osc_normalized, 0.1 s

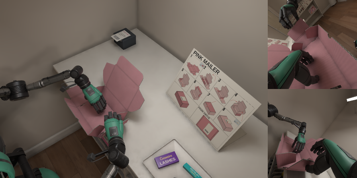R 540 -175 929, 30 59 -75, 32 68 66, 49, tips 14 12 125, 21 76 126, 4 76 125, -13 77 121, -28 78 109. L 571 30 818, 11 0 -99, -6 100 -1, 51, tips 15 -14 124, 21 -80 125, 4 -80 125, -12 -80 121, -28 -82 110. Base. Camera 288 -713 1820, 39 54 -75, 79 -61 -2

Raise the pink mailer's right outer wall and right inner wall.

[0.016, 0.096, 0.026, -0.008, 0.004, 0.107, 0.11, 0.003, 0.040, -0.007, 0.000, -0.014, -0.002, -0.001, -0.006, 0.001, 0.000, -0.014, 0.000, 0.000, -0.014, 0.000, 0.000, 0.000, 0.000, 0.000, 0.000, 0.000, -0.16, 0.000, 0.000, 0.000, 0.000, 0.000, 0.000, 0.000, 0.000, 0.000, 0.000, 0.000, 0.000, 0.000, 0.000, 0.000, 0.000, 0.000, 0.000]
